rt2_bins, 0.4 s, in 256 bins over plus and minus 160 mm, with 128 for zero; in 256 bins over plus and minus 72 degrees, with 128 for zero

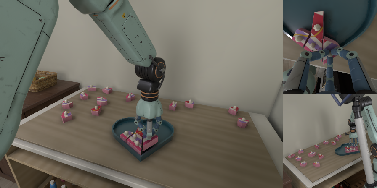R 401 -146 74, -1 -2 -100, -19 -98 2, 8, tips 0 -11 143, 11 6 144, -11 6 144. Base. Camera -73 -270 452, 87 28 -40, 32 -95 2

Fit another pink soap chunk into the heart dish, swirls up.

0 125 129 117 126 129 128 255 128 128 128 127 128 128 129 128 128 128 128 128
